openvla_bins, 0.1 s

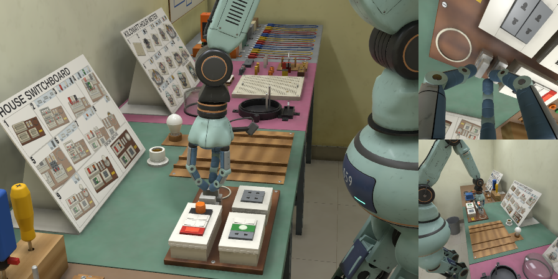R 1 91 1169, -3 94 33, -23 31 -92, 16, tips 0 -29 147, 8 5 147, -9 4 147. Base. Camera 611, -3 -92 -39

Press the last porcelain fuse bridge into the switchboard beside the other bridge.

128 127 129 130 126 128 29 128 128 128 128 128 128 128 128 128 128 128 128
